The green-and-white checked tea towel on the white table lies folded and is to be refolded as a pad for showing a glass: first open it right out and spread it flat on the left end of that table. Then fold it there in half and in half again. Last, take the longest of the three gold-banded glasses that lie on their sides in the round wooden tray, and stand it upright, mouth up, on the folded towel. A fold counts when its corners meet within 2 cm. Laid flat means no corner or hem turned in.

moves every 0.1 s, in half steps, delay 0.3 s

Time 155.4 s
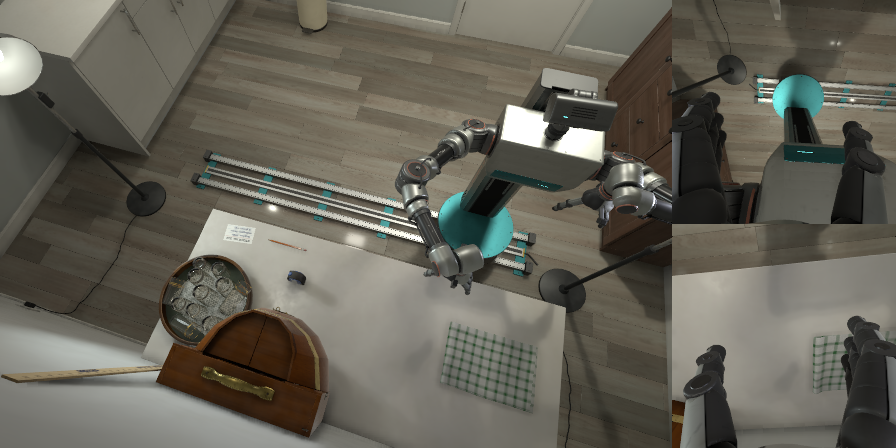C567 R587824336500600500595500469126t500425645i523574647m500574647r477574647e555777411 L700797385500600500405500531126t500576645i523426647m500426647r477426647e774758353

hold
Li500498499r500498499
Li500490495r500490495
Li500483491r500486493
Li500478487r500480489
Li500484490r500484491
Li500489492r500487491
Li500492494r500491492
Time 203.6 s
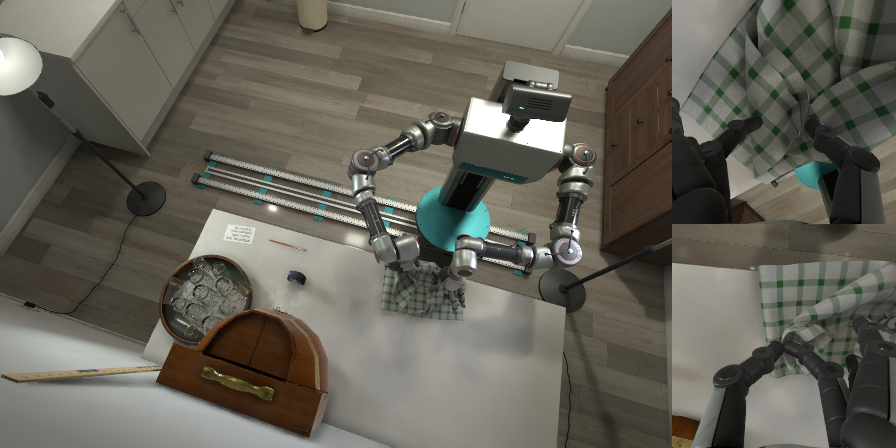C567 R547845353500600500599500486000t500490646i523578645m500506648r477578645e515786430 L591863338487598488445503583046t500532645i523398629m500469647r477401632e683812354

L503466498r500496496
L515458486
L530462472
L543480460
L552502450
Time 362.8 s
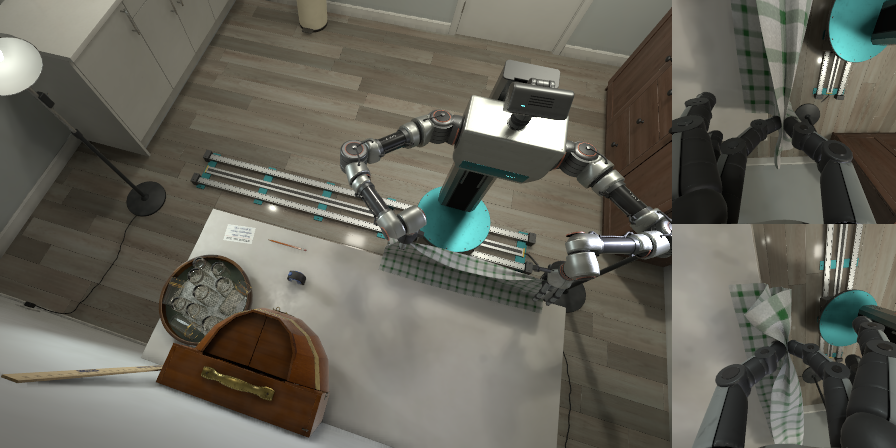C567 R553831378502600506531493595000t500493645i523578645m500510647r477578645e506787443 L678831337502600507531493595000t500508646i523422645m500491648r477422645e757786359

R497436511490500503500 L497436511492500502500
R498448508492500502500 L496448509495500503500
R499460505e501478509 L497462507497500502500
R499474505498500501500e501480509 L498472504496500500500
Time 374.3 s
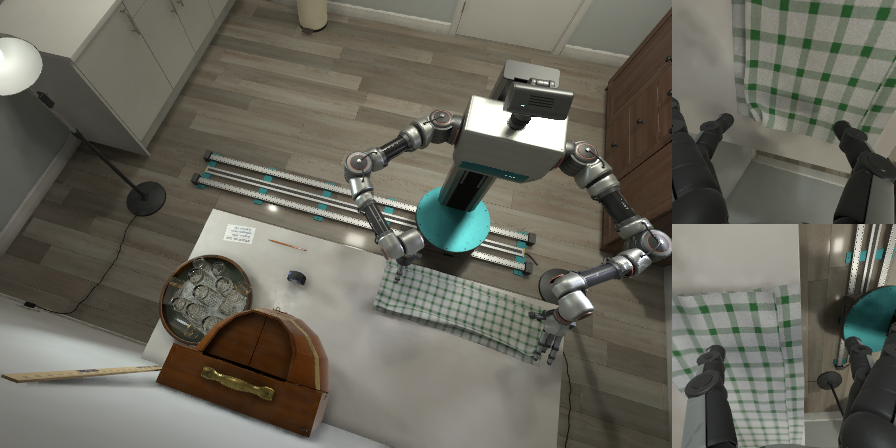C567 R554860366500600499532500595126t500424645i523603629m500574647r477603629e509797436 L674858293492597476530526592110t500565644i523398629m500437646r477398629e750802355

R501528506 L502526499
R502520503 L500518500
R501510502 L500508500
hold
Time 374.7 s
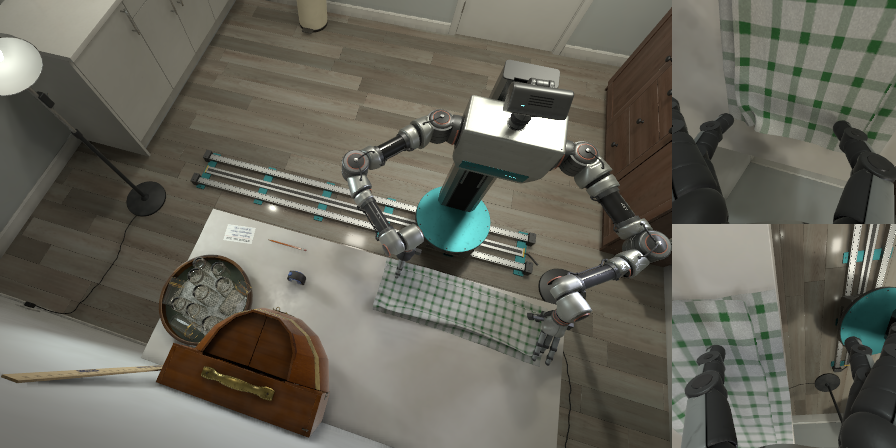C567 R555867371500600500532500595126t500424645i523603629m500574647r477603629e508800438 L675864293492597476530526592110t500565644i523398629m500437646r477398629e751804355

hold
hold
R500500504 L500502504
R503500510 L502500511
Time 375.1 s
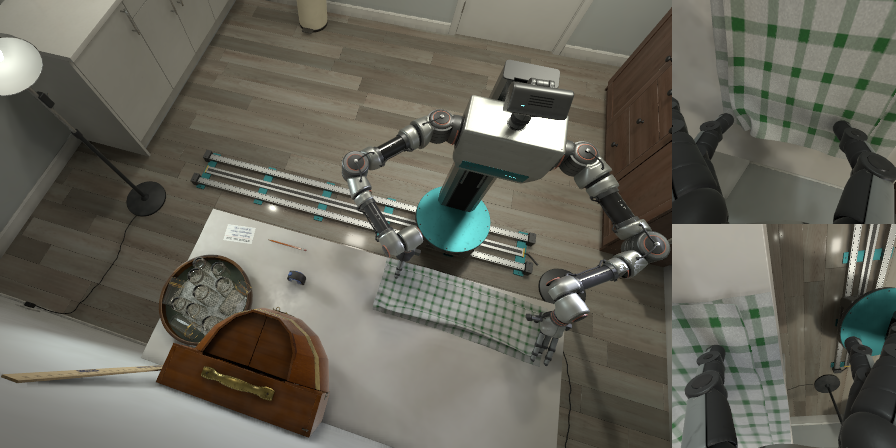C567 R555869371500600500532500595126t500424645i523603629m500574647r477603629e508801438 L675865293492597476530526592110t500564644i523398629m500437646r477398629e751805355

R505500511 L503500512t500500501
R502500511 L503502512
R502500511 L502502511
R502500511 L502502511t500501500
R501500506
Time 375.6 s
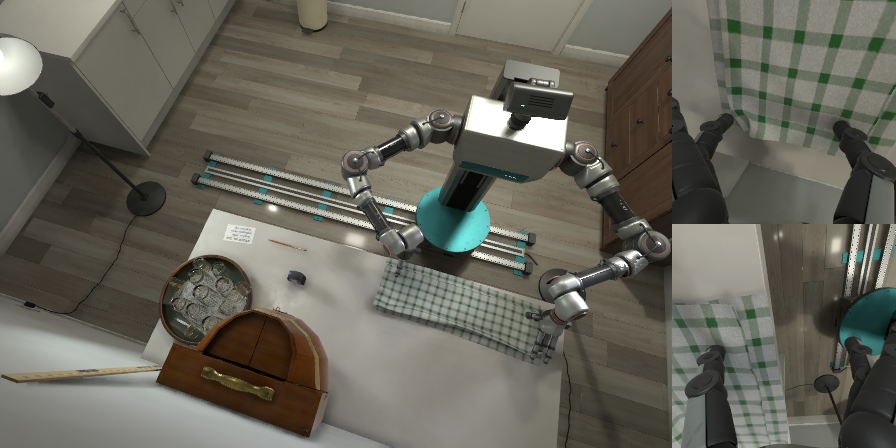C567 R556869373500600500532500595126t500424645i523603629m500574647r477603629e507801440 L676865295492597476530526592109t500564645i523398629m500437646r477398629e752805356

L501502502
hold
Lt500502499
hold
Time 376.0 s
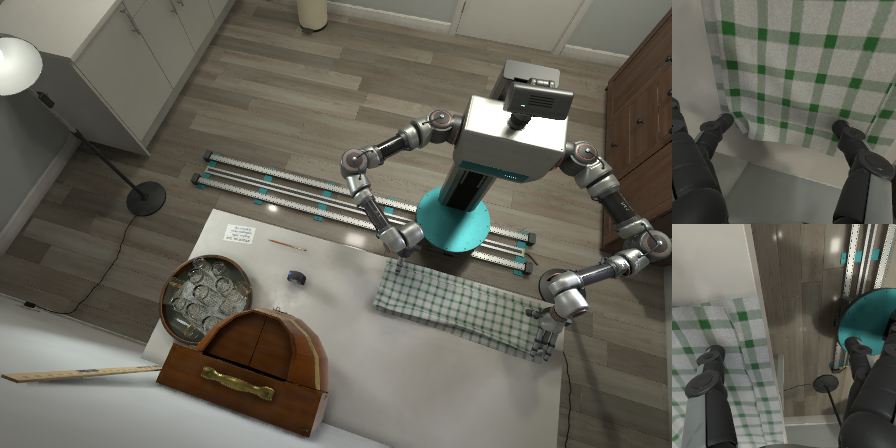C567 R556869375500600500532500595126t500424645i523603629m500574647r477603629e507801441 L676865296492597476530525592109t500564645i523398629m500437646r477398629e753805357

hold
R500502500
R500504500 Lt500502500
hold
Rt500501500
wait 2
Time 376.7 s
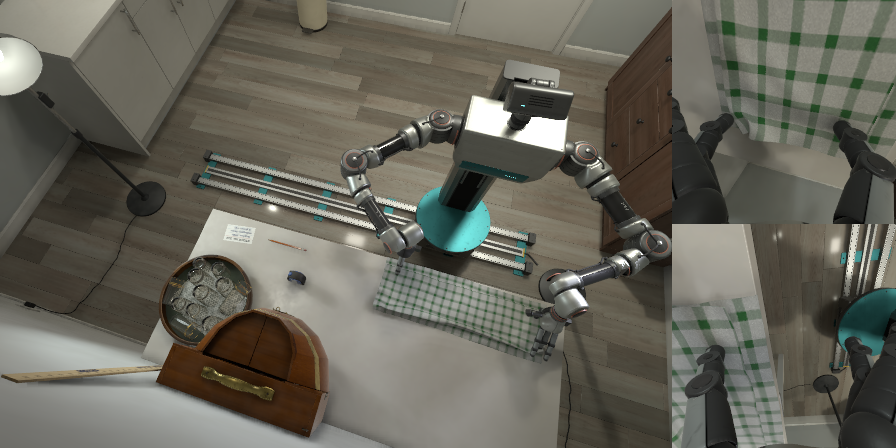C567 R556869375500600500532500595126t500424645i523603629m500574647r477603629e507801441 L676865296492597476530525592110t500565645i523398629m500437646r477398629e753805357

R500504500
L498502501
R494504506t500502500 L494502509
R486504516 L487502517e500496500
R475502524 L477500528t500500501e496492498
R467502530t500503501 L471500537t500499500
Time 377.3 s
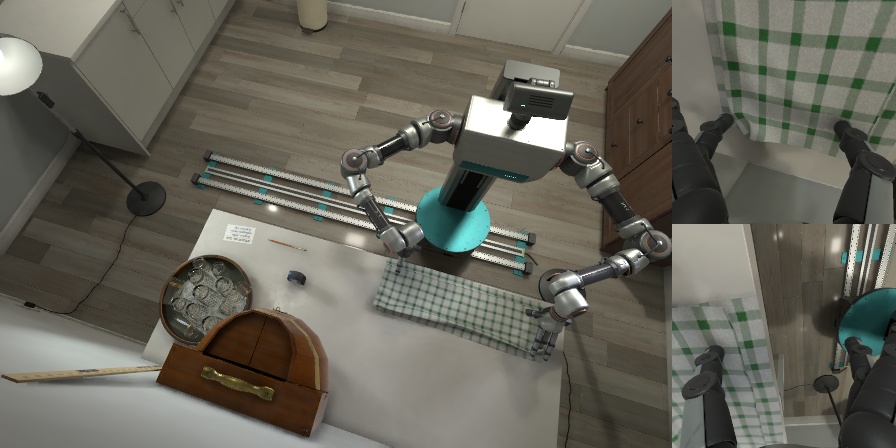C567 R556870375500600499532500595126t500423644i523603629m500574647r477603629e506801441 L676865297492597476530525592111t500565645i523398629m500437646r477398629e753805356

R462502535 L466502544
R464502536t500502502 L464502545
R465502535 L467502541
R470502528 L474502534t500501500
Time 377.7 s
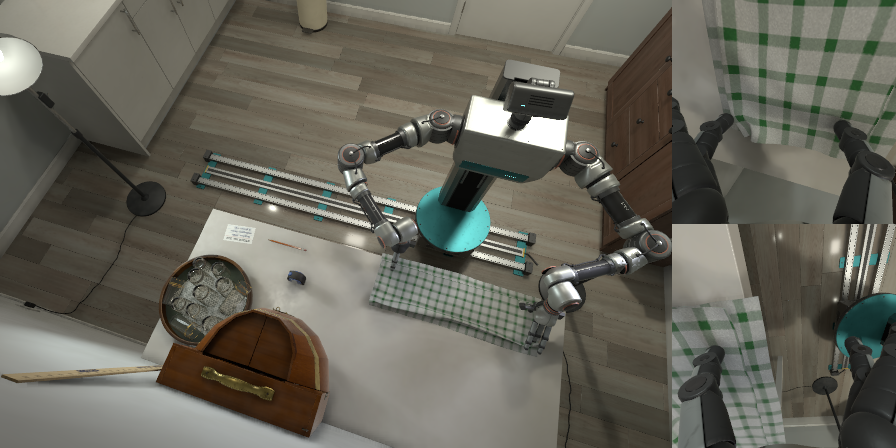C567 R549870381500600499531501595126t500424644i523603629m500574647r477603629e503801450 L670865305492597476530526592110t500564645i523398629m500437646r477398629e752804356

R482502516t500503502 L484502519
L494502506
Rt500504501
Rt500504501
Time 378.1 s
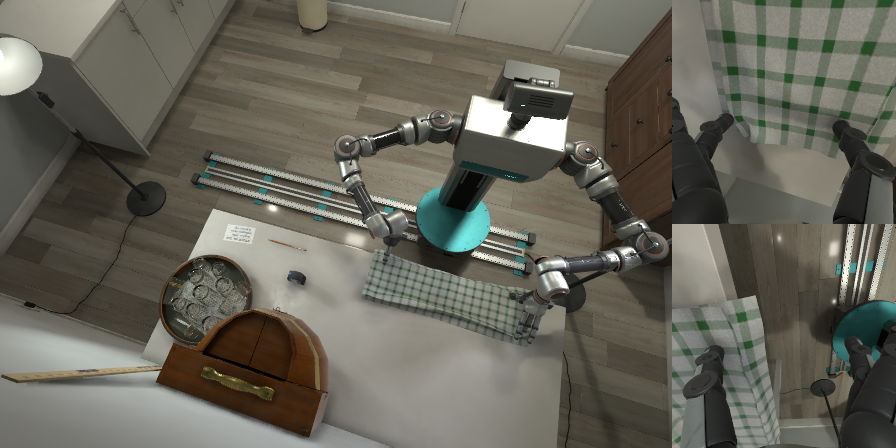C567 R543870387500600499531501595126t500423645i523603629m500574647r477603629e500801458 L664865312492597476530526592110t500564645i523398629m500437646r477398629e749805355

R500504500
hold
hold
hold
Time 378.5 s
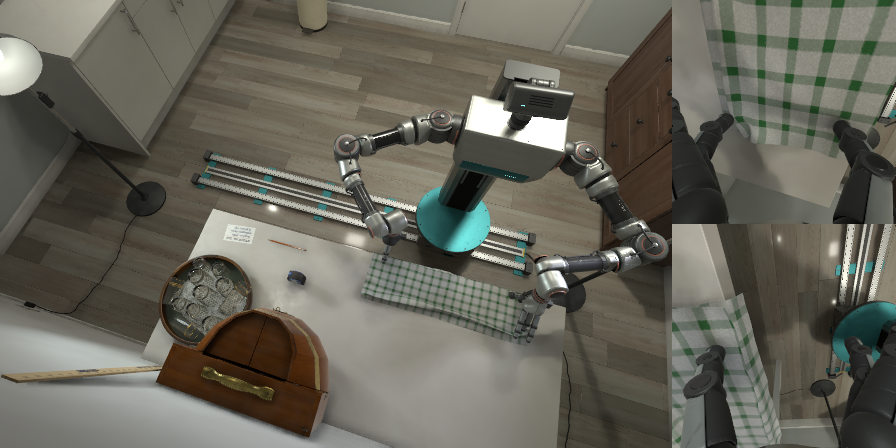C567 R543870387500600499532501595126t500424645i523603629m500574647r477603629e500801458 L664865312492597476530525592110t500565645i523398629m500437646r477398629e749805355

hold
hold
hold
hold
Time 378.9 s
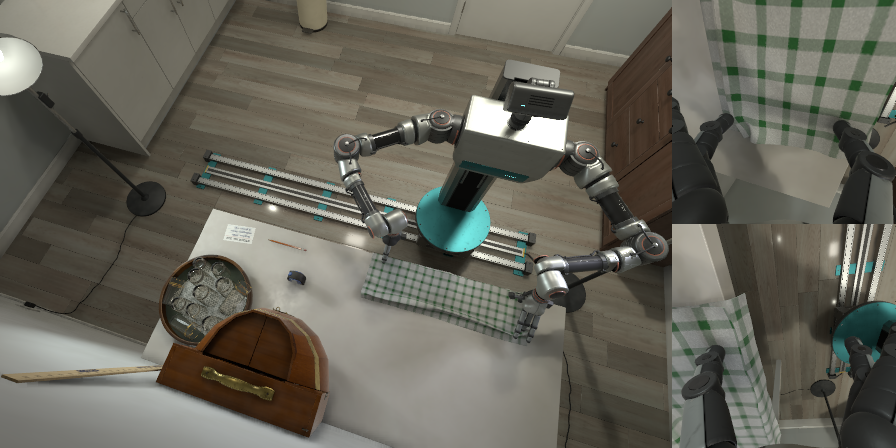C567 R543870387500600499531501595126t500424645i523603629m500574647r477603629e500801458 L664865312492597476530525592110t500565645i523398629m500437646r477398629e749805355

hold
hold
hold
R500500500 L500498500
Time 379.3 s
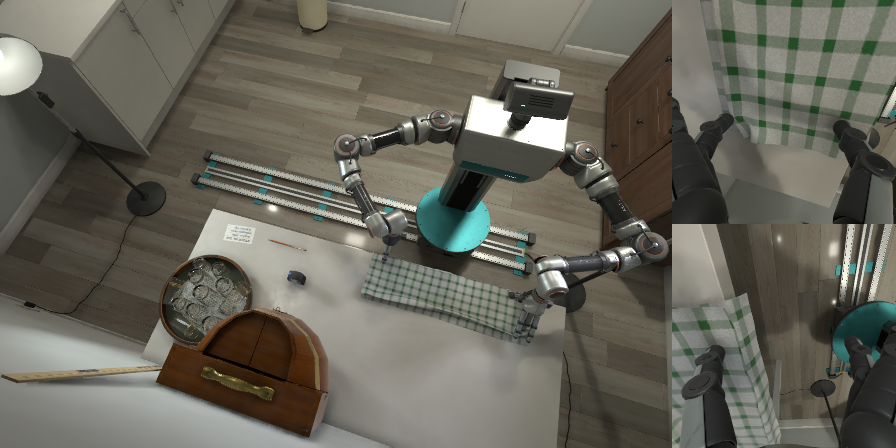C567 R543870387500600499531501595126t500424645i523603629m500574647r477603629e500801458 L664865312492597476530525592110t500565645i523398629m500437646r477398629e749805355

R500492500e501484495 L500490500e500486500
R500478500t500503502e501470495 L499476498e500472500
R502464499t500501501e502462496 L500464500e500462500
R502454499t500499500e501456497 L500454500e500458500
R500446500t500498499e500452500 L500446500e500452500
R500446500e500452500 L500446500e500450500
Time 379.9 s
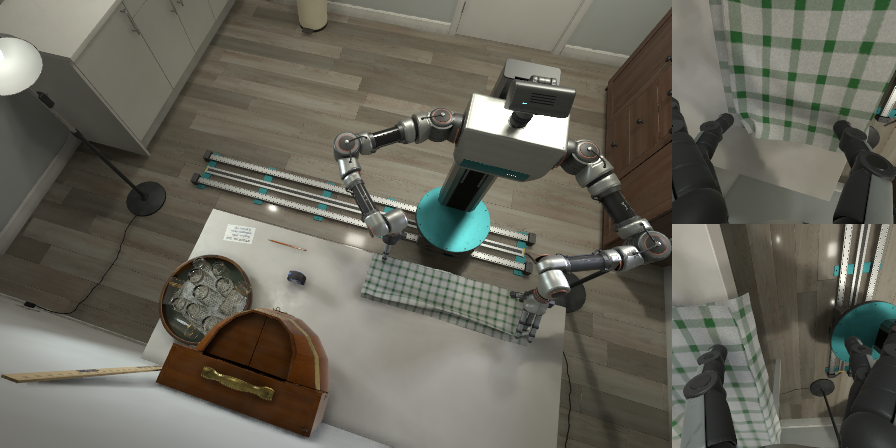C567 R543866387500600500532500595126t500426646i523603629m500574647r477603629e500798458 L664861312492597476530526592110t500565645i523398629m500437646r477398629e749802355

R500454500e500454500 L500452500e500454500
R500456500e501456497 L500456500e500454500
R499456498e500458500 L500458500e500458500
R499458498e500458500 L500458500e500460500
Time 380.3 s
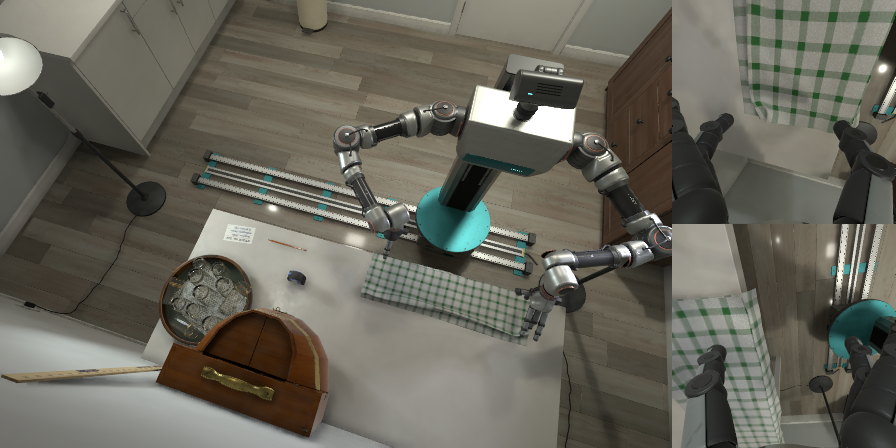C567 R543854387500600500532500595126t500425645i523603629m500574647r477603629e500785458 L664848312492597476530526592110t500565645i523398629m500437646r477398629e750789355

R500462500e501460497 L500462500e497460499
R502460499e501458497 L500460500e500458500
R500458500e500458500 L500458500e500458500
R500458500e500460500 L500458500e500460500
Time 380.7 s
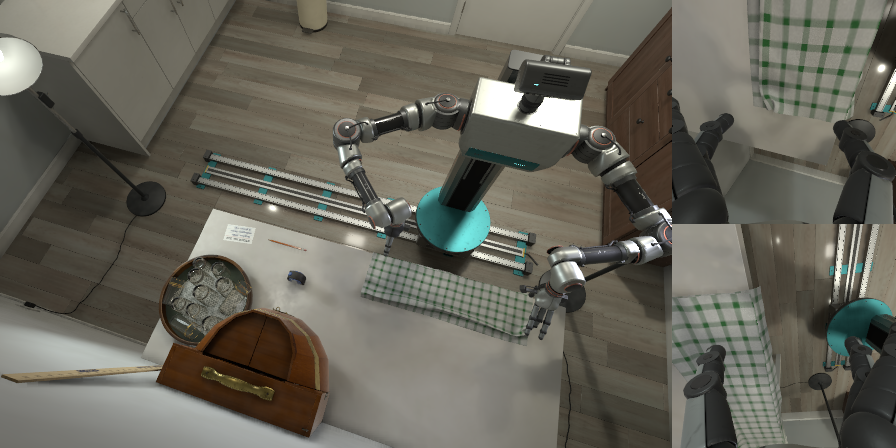C567 R543844387500600500532500595126t500425645i523603629m500574647r477603629e500776457 L664839312492597476530526592110t500565645i523398629m500437646r477398629e750780355

R501462502e500462500 L500462500e500460500
R500464500e500462500 L500464500e500460500
R500466500e500462500 L499464498e497462499
R500472500e501462497 L500472500e497466499
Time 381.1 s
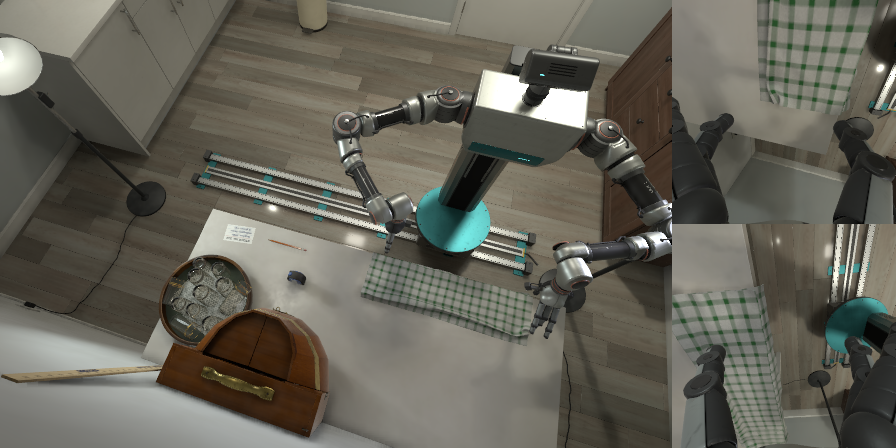C567 R543836387500600500532500595126t500425645i523603629m500574647r477603629e500769457 L664831312492597476530526592110t500565645i523398629m500437646r477398629e750773355

R500484500 L500484500
L500496500
hold
hold
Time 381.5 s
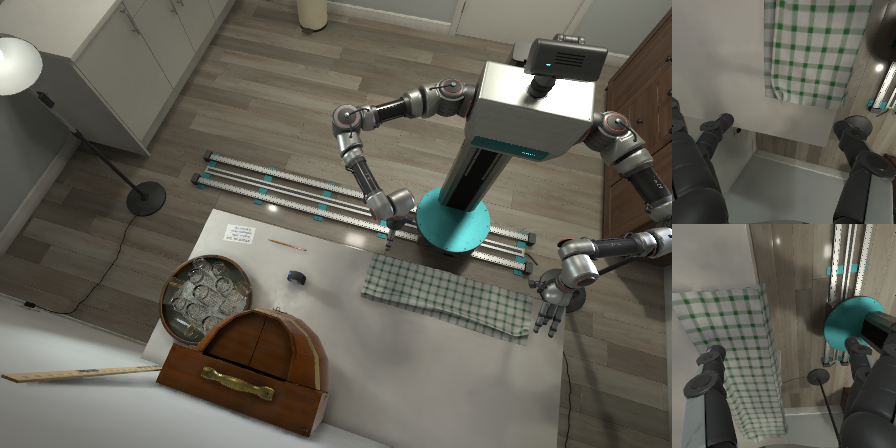C567 R543829387500600500532500595126t500425645i523603629m500574647r477603629e500759457 L664824312492597475530526592110t500565645i523398629m500437646r477398629e749764355

hold
hold
B500497500
B500486500
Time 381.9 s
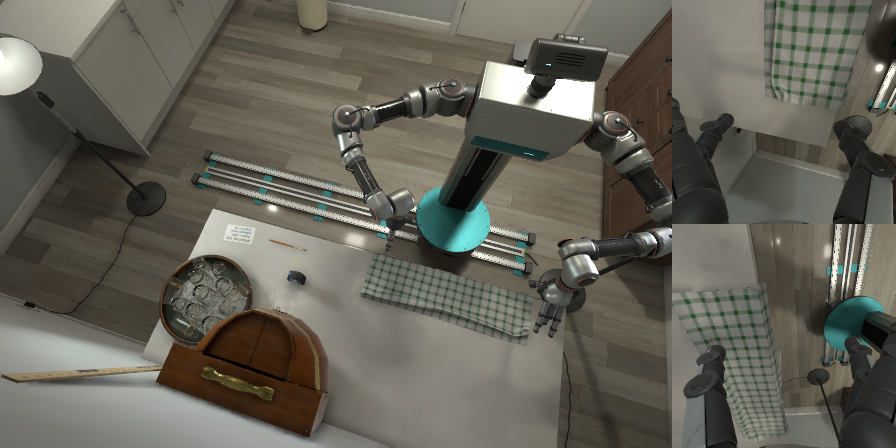C567 R543829387500600500532500595126t500425645i523603629m500574647r477603629e500760457 L664824312492597476530526592110t500565645i523398629m500437646r477398629e749764355

B500475500
B500472501
B500480500
hold
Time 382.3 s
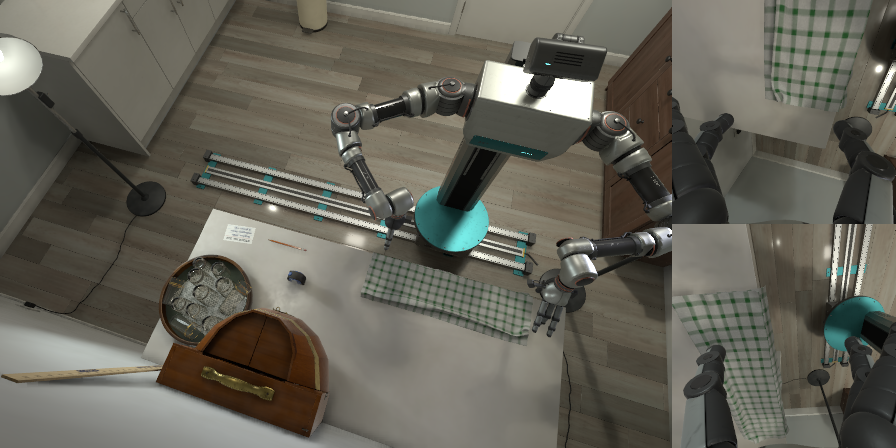C567 R539829388500600500532500595126t500425645i523603629m500574647r477603629e495760459 L660825313491597476530526592110t500565645i523398629m500437646r477398629e744764357

hold
hold
hold
hold
